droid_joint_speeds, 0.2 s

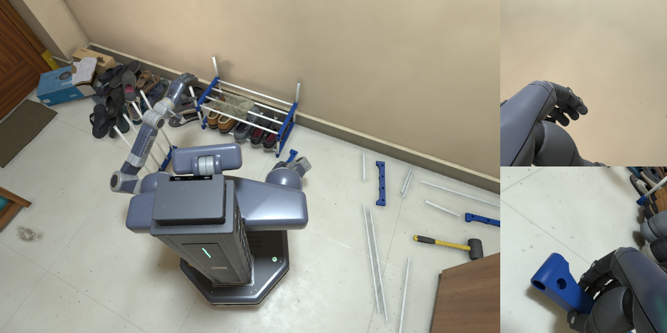R joints -9 16 47 60 26 -80 -106, 423 -238 66, 0 1 -100, 45 89 1, 22, tips 16 28 124, 20 65 125, 4 64 125, -13 63 121, -27 61 109. L joints 58 64 -61 106 65 -32 17, 587 145 640, 60 -55 -58, -60 16 -78, 66, tips 16 -5 125, 21 -85 126, 4 -86 126, -12 -84 121, -27 -88 109. Torso joints 21. Base. Camera -328 -140 1586, 48 4 -88, -1 -100 -5

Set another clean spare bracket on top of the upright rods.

[-0.01, 0.03, 0.04, 0.29, 0.14, -0.47, 0.45, 0.93, -0.009, 0.001, 0.002, 0.000, 0.000, 0.000, 0.000, 0.000, 0.000, 0.000, 0.000, 0.000, 0.000, 0.000, 0.000, -0.33, -0.08, -0.05, -0.44, 0.37, 0.05, 0.03, 0.41, -0.004, -0.040, -0.001, 0.000, 0.002, 0.000, 0.000, 0.005, 0.000, 0.000, -0.002, 0.000, -0.001, 0.017, 0.000, 0.000, 0.000, 0.000, 0.00]
